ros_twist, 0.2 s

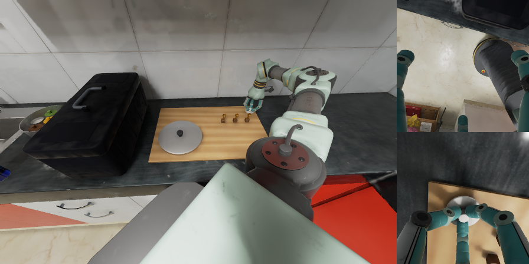R 275 -762 33, 0 0 -100, -42 91 0, 10, tips 0 -12 145, 12 6 145, -13 7 145. L 521 190 436, 0 0 -100, 0 -100 0, 142, tips 0 82 147, 71 -41 147, -71 -41 147. Base. Head -48 48. Camera 77 -61 544, 45 -50 -75, -74 -67 0

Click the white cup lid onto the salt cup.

right_twist: {linear: {x: 0.000, y: 0.001, z: 0.098}, angular: {x: 0.00, y: 0.00, z: 0.00}}
right_gripper: {position: 0.000}
right_thumb: {thumb_x: 0.000, thumb_y: 0.000, thumb_z: 0.000}
right_index: {index_x: 0.000, index_y: 0.000, index_z: 0.000}
right_middle: {middle_x: 0.000, middle_y: 0.000, middle_z: 0.000}
left_twist: {linear: {x: 0.000, y: 0.000, z: 0.000}, angular: {x: 0.00, y: 0.00, z: 0.00}}
left_gripper: {position: 0.142}
left_thumb: {thumb_x: 0.000, thumb_y: 0.000, thumb_z: 0.000}
left_index: {index_x: 0.000, index_y: 0.000, index_z: 0.000}
left_middle: {middle_x: 0.000, middle_y: 0.000, middle_z: 0.000}
cmd_vel: {linear: {x: 0.000, y: 0.000}, angular: {z: 0.00}}
head: {pan: 0.00, tilt: 0.00}
